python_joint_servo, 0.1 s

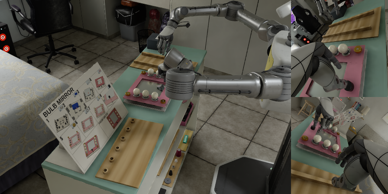R joints 71 68 -62 91 122 -55 -44, 696 -251 948, 6 16 -98, 30 94 17, 36, tips 14 25 134, 26 77 136, 6 76 135, -11 44 71. L joints 87 50 -91 119 58 -45 52, 603 -1 898, 0 0 -100, -64 77 1, 19, tips 14 -26 135, 16 -75 136, 7 -47 80, -11 -43 71. Torso joints 632. Base. Camera 242 1255 1740, 29 -76 -59, -93 -36 -1
right.servo_j([1.240, 1.185, -1.079, 1.582, 2.128, -0.962, -0.769])
right.gripper.move(0.036)
right.move_thumb(0.014, 0.025, 0.134)
right.move_index(0.026, 0.077, 0.136)
right.move_middle(0.006, 0.076, 0.135)
right.move_ring(-0.011, 0.044, 0.071)
left.servo_j([1.522, 0.867, -1.584, 2.071, 1.010, -0.786, 0.915])
left.gripper.move(0.019)
left.move_thumb(0.014, -0.026, 0.135)
left.move_index(0.016, -0.075, 0.136)
left.move_middle(0.007, -0.047, 0.080)
left.move_ring(-0.011, -0.043, 0.071)
torso.move(0.632)
base.move(0.000, 0.000, 0.000)

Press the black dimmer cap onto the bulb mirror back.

right.servo_j([1.239, 1.184, -1.079, 1.581, 2.128, -0.962, -0.770])
right.gripper.move(0.037)
right.move_thumb(0.014, 0.024, 0.134)
right.move_middle(0.006, 0.077, 0.136)
left.servo_j([1.521, 0.868, -1.583, 2.073, 1.006, -0.786, 0.917])
left.move_thumb(0.014, -0.026, 0.134)
left.move_index(0.017, -0.075, 0.136)
